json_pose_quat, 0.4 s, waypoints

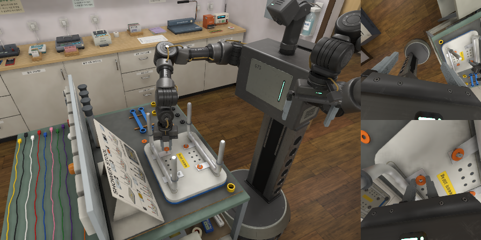R 554 -172 80, 0 0 -100, -88 48 0, 25. L 301 280 437, 0 0 -100, 64 -76 0, 110. Base. Camera 937 552 876, -43 -67 -61, -84 54 -1
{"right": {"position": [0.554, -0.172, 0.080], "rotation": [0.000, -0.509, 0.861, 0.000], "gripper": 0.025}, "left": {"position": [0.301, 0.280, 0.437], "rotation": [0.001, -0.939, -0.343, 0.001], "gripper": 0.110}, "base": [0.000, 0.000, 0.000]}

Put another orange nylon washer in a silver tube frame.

{"right": {"position": [0.554, -0.172, 0.077], "gripper": 0.001}, "left": {"position": [0.302, 0.280, 0.437]}}
